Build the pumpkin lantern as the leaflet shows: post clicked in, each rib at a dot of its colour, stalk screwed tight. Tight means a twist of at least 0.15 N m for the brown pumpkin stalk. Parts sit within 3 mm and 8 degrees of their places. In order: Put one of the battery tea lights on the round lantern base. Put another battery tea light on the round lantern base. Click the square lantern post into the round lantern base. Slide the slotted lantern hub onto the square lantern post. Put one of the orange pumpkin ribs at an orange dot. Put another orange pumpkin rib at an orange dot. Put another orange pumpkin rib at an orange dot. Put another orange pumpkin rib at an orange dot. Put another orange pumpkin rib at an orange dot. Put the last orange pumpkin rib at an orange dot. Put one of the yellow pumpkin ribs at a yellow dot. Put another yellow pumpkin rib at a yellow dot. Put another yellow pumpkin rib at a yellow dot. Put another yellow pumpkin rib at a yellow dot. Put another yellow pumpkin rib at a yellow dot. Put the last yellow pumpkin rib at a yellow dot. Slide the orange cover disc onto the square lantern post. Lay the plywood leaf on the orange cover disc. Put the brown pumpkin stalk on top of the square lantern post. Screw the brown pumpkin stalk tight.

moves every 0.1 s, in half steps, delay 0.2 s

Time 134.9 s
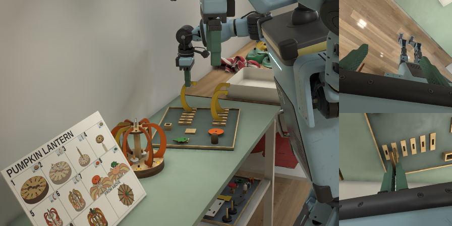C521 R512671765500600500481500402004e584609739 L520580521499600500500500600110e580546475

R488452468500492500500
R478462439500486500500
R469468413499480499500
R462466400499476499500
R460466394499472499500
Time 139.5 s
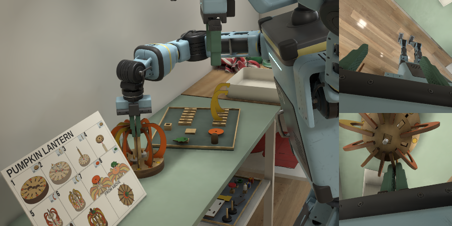C521 R465672634499600500600501506004e519614691 L520580521499600500500500600110e580546475

hold
hold
R500502500500500500515
hold
hold
hold
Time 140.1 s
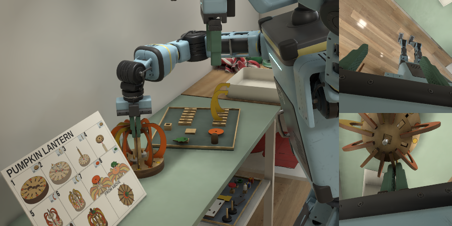C521 R465673634499600500600501506014e519614691 L520580521499600500500500600110e580546475

R500496500
R500478500
R503458503500498500500
R513452518500496500500
R530458537500492500500e521472542
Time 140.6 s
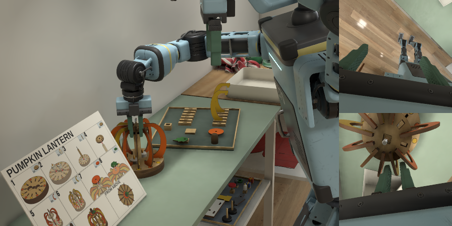C521 R465670634499600500600501506019e519612691 L520580521499600500500500600110e580546475

R548470564500484500500
R566478583500476500500
R574488592500470497500
R574490592500466497500
R574494592499464499500
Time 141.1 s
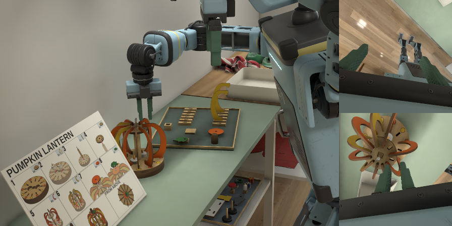C521 R479661652499600500597501524019e531608710 L520580521499600500500500600110e580546475

R574496592500462500500
R572498594501460499500
R571500592500458497500
R569500591500458497500
R571500589500458497500
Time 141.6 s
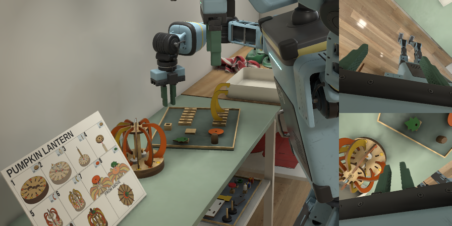C521 R496660675498600500584501554019e556608730 L520580521499600500500500600110e580546475

R572500591500458500500
R571500592500458500500
R571502592500458497500
R569502591500460497500
R569502594500462500500e609498503
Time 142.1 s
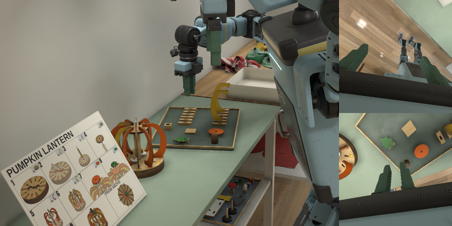C521 R517660702499600500554501584019e586607739 L521580521499600500500500600110e580546475

R569504594500466500500
R569506591500470500500
R565506586501472499500
R554506573501478499500
R542510556501486499500
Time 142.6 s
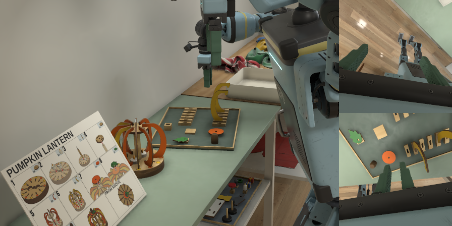C521 R534661725499600500529501596019e613606737 L521580521499600500500500600110e580545475

R525516534500492500500e527504492
R512520516e510508496
R502514506
hold
hold
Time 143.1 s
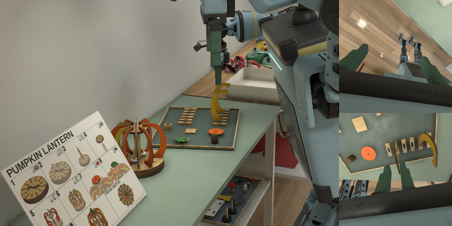C521 R541665736499600500519500598019e620606735 L520580521499600500500500600110e580545475

hold
R503514500
R504530502
R504540502
R503542500
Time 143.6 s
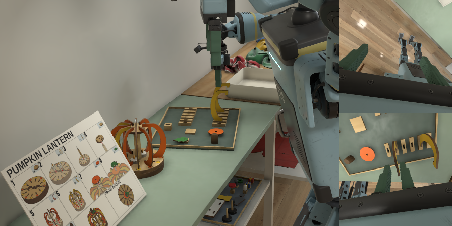C521 R542668736500600500519500598019e620606735 L520580521499600500500500600110e580545475

R501534499
R500522500501500499500
R500510500
R500504500
hold
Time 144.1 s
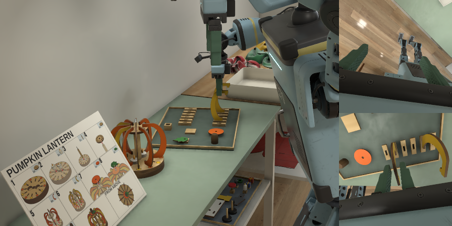C521 R542676736500600501519499598019e618605736 L520580521499600500500500600110e580545475

hold
R500500500500500500480
hold
hold
hold
R500496500
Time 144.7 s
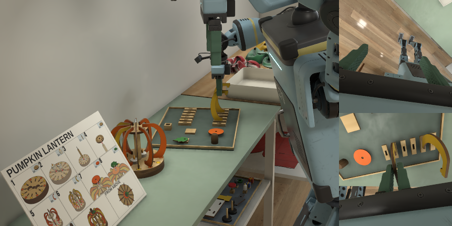C521 R542676736500600501519499598004e618605736 L520580521499600500500500600110e580545475

R500484500
R499470499
R491464492500504500500
R481468482500510500500
R461482459500524500500e464510511
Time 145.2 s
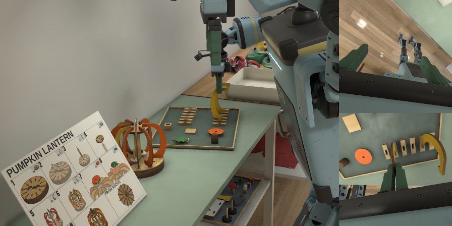C521 R542672736500600501519499598004e619605736 L520580521499600500500500600110e580545475

R444494440500538500500
R435500429500550500500
R434502425500560500500
R434500425499566501500
R436500428499568501500
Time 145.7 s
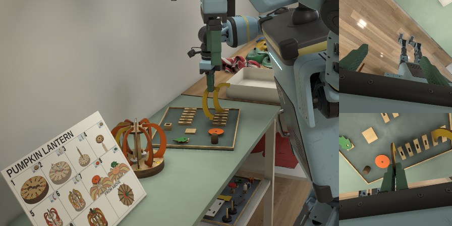C521 R529668722500600500550499587004e603606739 L520580521499600500500500600110e580545475

R439500431500570500500
R439500431501574501500
R440500433501574501500
R442498431500574500500
R442498431500574500500e415500479
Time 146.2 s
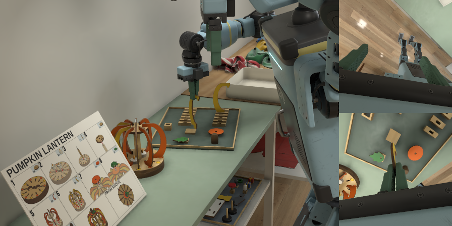C521 R511668700500600500595500532004e579608738 L520580521499600500500500600110e580545475

R442498431501574501500e415498473
R442496431501574501500e417500469
R442496428500572500500e417502464
R441496427500570500500e418502458
R438494424501568501500e419500451
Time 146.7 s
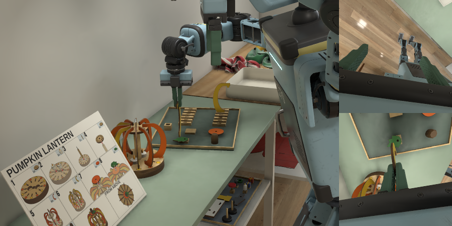C521 R497667683500600500596500471004e556608730 L520580521500600500500500600110e579546475

R439496425501562501500e421500447
R441494427500554500500
R447500434500542500500
R455498446500532503500
R470510466500518503500
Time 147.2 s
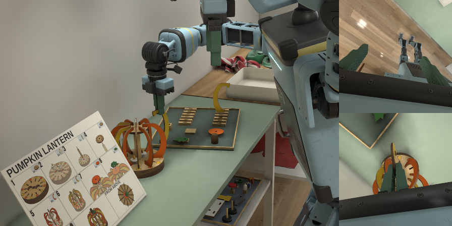C521 R481666663501600500565499424004e536609715 L520580521500600500500500600110e580546475

R481518482500508500500
R492514494500502500500
hold
hold
hold
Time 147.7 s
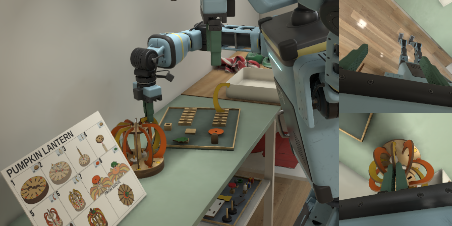C521 R475668656500600500556500417004e531610710 L520580521499600500500500600110e580546475

hold
R501504501499500501500
R503506500497500503500
R503508500
R500510500
R500512500
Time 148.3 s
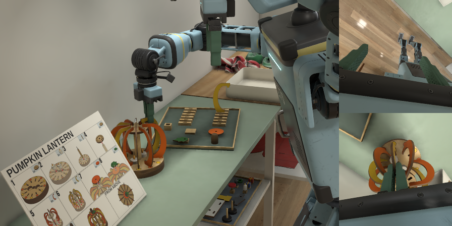C521 R476670656498600498556500417004e532611711 L520580521499600500500500600110e580546475

R500510500
R500510500
R500510500
hold
R500502500
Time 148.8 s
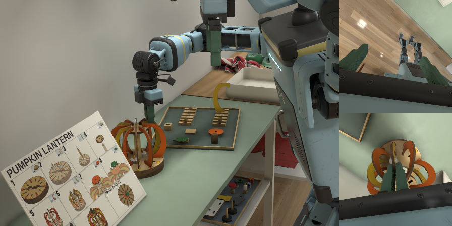C521 R476672656498600498556500417004e532612711 L520580521499600500500500600110e580546475

hold
hold
R500502500500500500515
hold
hold
hold
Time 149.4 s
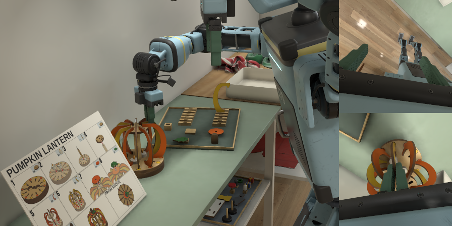C521 R476673656498600498556500417019e532612711 L520580521499600500500500600110e580546475

R500490500
R500472500
R508464509
R521472524500502500500
R541486546500506500500
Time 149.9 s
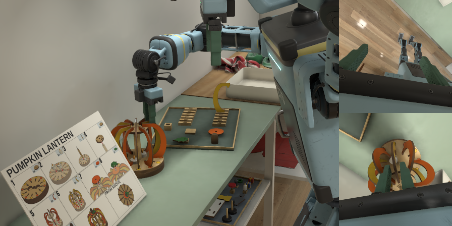C521 R477667657498600498556500417019e533610712 L520580521499600500500500600110e580546475

R559494570500510500500
R571498584501516499500
R574498590500520497500
R572498591500520497500e597490556
R572498591500522500500
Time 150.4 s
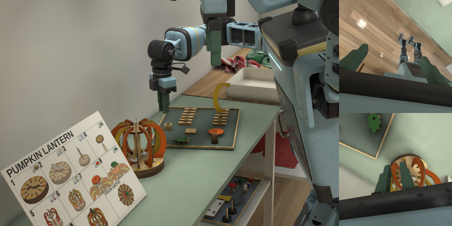C521 R494666678498600499544500410019e551609727 L520580521499600500500500600110e580546475

R572498591500524500500
R571498592500524497500
R568496595500524497500
R566496593501526499500
R566496593501526499500
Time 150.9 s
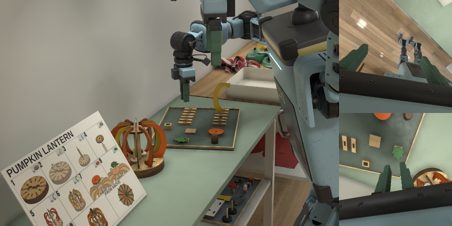C521 R511665701499600499525499403019e580608738 L520580521499600500500500600110e580546475

R565494595501526499500
R565494598501526499500
R565494598500524497500e581502492
R562494597500524497500e571504490
R560492599501522499500e562502488
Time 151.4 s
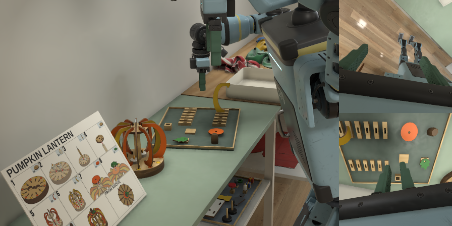C521 R528664728499600500501500400019e605606738 L520580521499600500500500600110e580546475

R559490597503520500500e553498488
R557496591501516499500
R546496579500512500500
R537500566500510500500
R524506545
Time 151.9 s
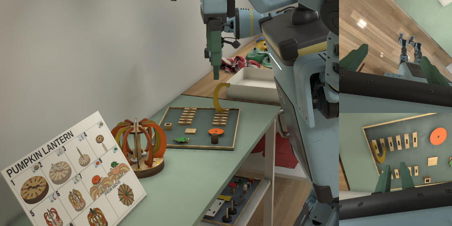C521 R544663754500600499484499401019e619606736 L520580521499600500500500600110e580546475

R511516522501502499500
R504518507
hold
hold
hold
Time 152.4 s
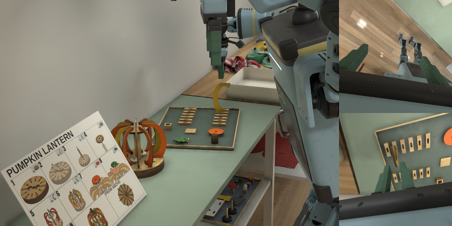C521 R546665759500600500482500402019e620606735 L520580521499600500500500600110e580546475

R500514500501502501500
R499530501e500508500
R500540500
R499542501
R501534501
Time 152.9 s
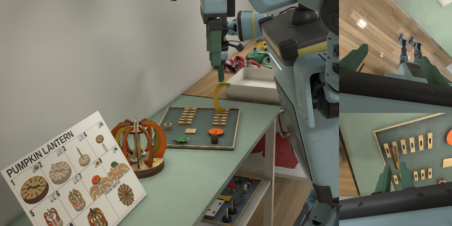C521 R546671759500600500481500402019e620607735 L520580521499600500500500600110e580546475

R500524500
hold
R500504500
hold
hold
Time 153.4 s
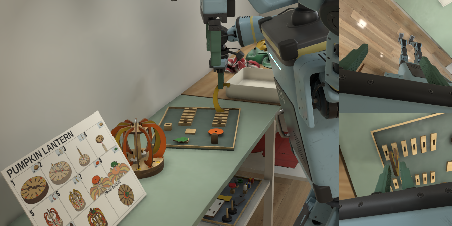C521 R546676759500600501481501402019e619607735 L520580521499600500500500600110e580546475

R500498500500500500480
hold
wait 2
R500498500
R500484500
R499468499
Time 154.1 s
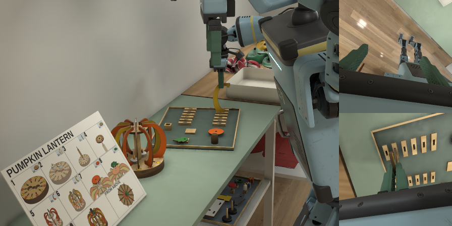C521 R546676759500600501481501402004e619606735 L520580521499600500500500600110e580546475

R491462492500498500500
R478462482500494500500
R456468459500482500500e473506508
R437476435499470499500e460508512
R430480421499460499500
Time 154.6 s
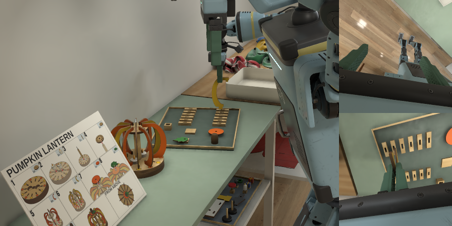C521 R541667755499600501487501401004e617606736 L521580521499600500500500600110e580546475

R433480415499454501500
R439480413499450501500
R443478411499446499500
R448478410499442499500
R452478409497440500500
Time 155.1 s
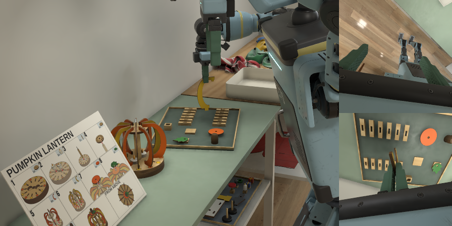C521 R526662734499600500525501403004e602606739 L520580521499600500500500600110e580545475

R456476408497440500500
R460476410500438500500
R463476410500436500500
R463478410497436500500
R467478409497436500500e423492485
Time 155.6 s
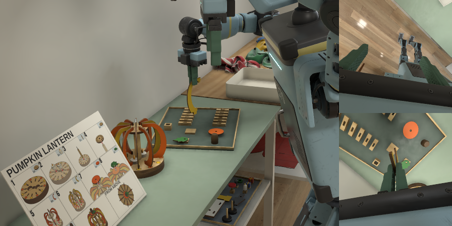C521 R513654707500600500578500437004e584606738 L520580521499600500500500600110e580545475

R469476407499436501500
R470476409499436501500
R472478408499434499500
R473480406499436499500
R473480403497438500500
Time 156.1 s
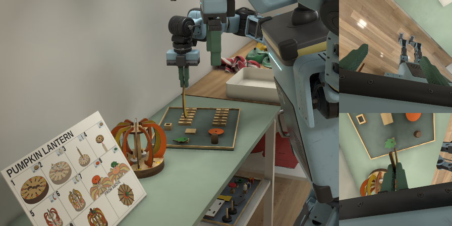C521 R505648681500600500600500494004e562604733 L520580521499600500500500600110e580546475

R473482403499438501500e419486454
R472486402499438501500e421482447
R469492402500440500500
R465500403499442501500
R456522414497446500500
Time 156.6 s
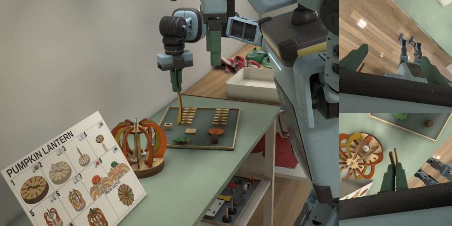C521 R499644657500600500589500545004e540601719 L521579521499600500500500600110e580545475

R445540429497450500500
R437562459499454501500
R437576489499458501500
R447576509499466501500
R461566516500474503500
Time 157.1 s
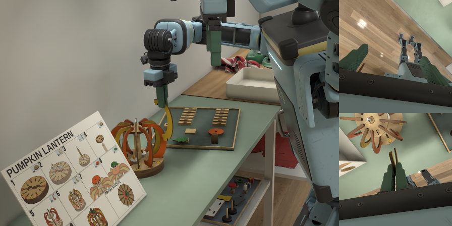C521 R483656639501600500555500584004e526607704 L520580521499600500500500600110e580545475

R475552517501486501500
R484536512
R491518505
hold
hold
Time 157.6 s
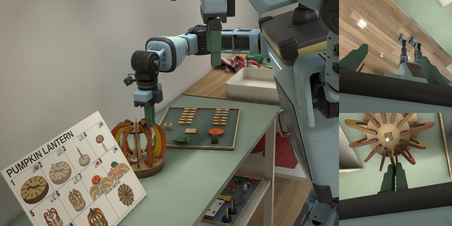C521 R477668642501600500544500590004e526613702 L520580521499600500500500600110e580545475

hold
hold
R503504500499500501500e502494506
R504510502498500504500
R503512500
R501510501
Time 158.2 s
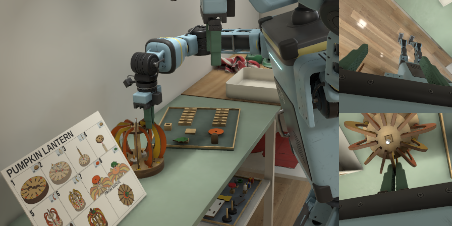C521 R477669642500600499544501590004e526612704 L520580521500600500500500600110e580546475

R500510500
R500510500
R500510500
R500512500
hold
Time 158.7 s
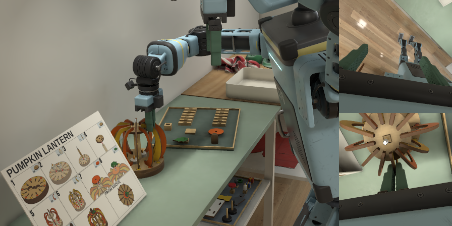C521 R477671642498600499544501590004e526613704 L521580521499600500500500600110e580546475

hold
hold
hold
R499502501500500500517
hold
hold
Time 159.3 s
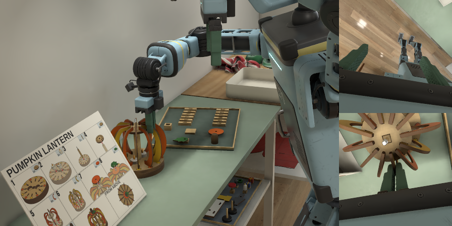C521 R477672642498600499544501590004e526614704 L521580521499600500500500600110e580546475

hold
R500492500
R500480500
R500470500
R500464500
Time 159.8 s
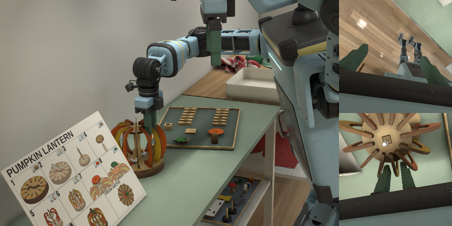C521 R477671642499600499544501590021e526613704 L520580521499600500500500600110e580546475

R500466500
R500474500
R500484500
hold
hold
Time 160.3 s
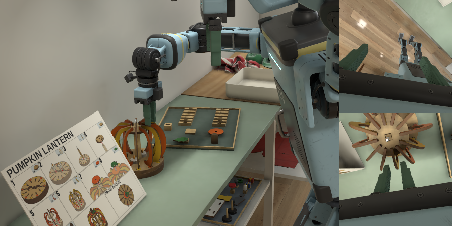C521 R477663642498600499544501590021e526610704 L520580521499600500500500600110e580546475

hold
R508492515500500500540
R516486534500500500540
R532492563500500500540
R548504588501500499538
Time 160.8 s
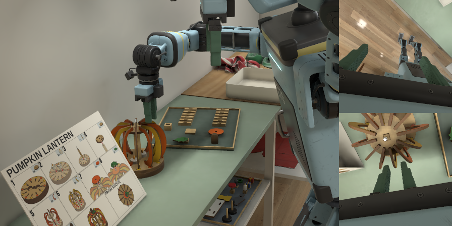C521 R479661647498600499544501590045e528609707 L520580521499600500500500600110e580546475

R560512602
R569520602
R575526600499500499500
R579530596
R582534590
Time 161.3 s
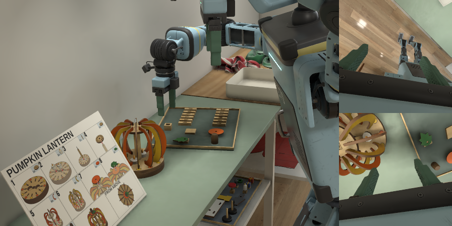C521 R497666674499600499544501590076e551610727 L520580521499600500500500600110e580546475

R584538586501500499500
R586542582
R589546576500500497500
R591550569
R587552562
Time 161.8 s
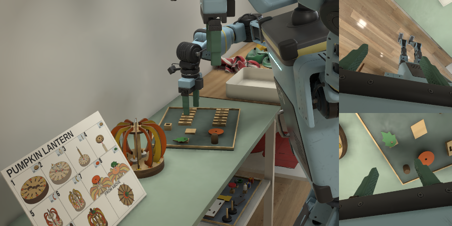C521 R517677695500600500544501590076e581610738 L520580521499600500500500600110e580546475

R575548549
R560544538501500499500
R537538521
R516532510e508506501
R505518503
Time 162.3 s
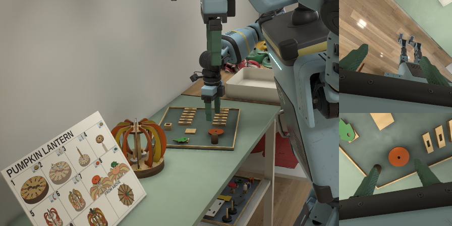C521 R535689707500600500544500590076e600606739 L521580521499600500500500600110e580546475

hold
hold
R500500500
R500504500
R500518500
R500534500
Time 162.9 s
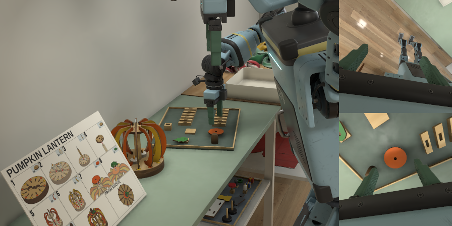C521 R536692708501600500544500590076e600607739 L520580521499600500500500600110e580546475

R501546501
R500548500
R500538500499500501500
R500526500
R500514500
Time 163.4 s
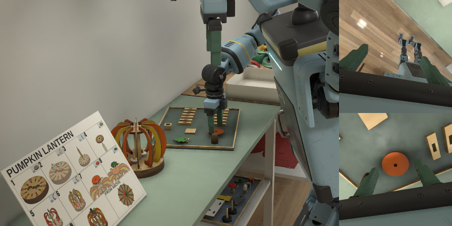C521 R536703708501600500544500590076e595609739 L520580521499600500500500600110e580546475

hold
hold
hold
R500500500500500500460
R500500500500500500460
R500500500500500500460
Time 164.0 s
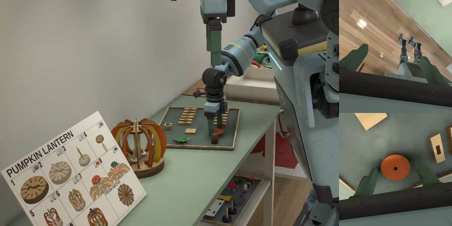C521 R536705708500600500544500590068e594609739 L520580521499600500500500600110e580546475

R500500500500500500490
R496490498500500500490
R487472498500500500490
R466452492
R436440482
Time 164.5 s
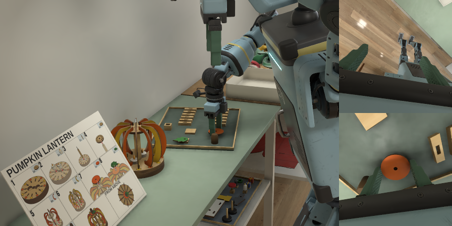C521 R534702707500600500544500590058e594609739 L520580521499600500500500600110e580546475

R414432472
R404430464
R401432457
R401434448e402502480
R404436443e398494472
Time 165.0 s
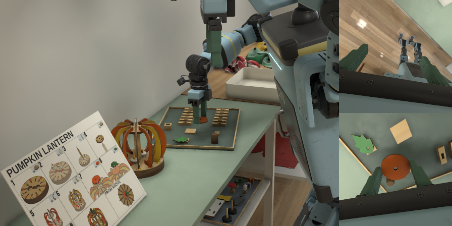C521 R515686700500600499544500590058e578611737 L520580521499600500500500600110e580546475

R406436439
R408442432
R408444426
R413450419
R416454414
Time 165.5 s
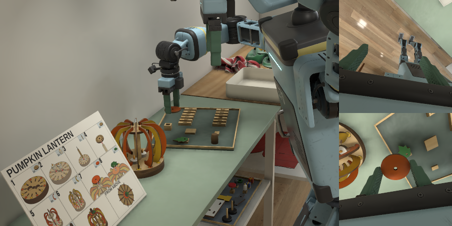C521 R488667681501600500544500590058e551609727 L520580521499600500500500600110e580546475

R422460409
R427468405
R439482410e430486421
R454496421
R469510444
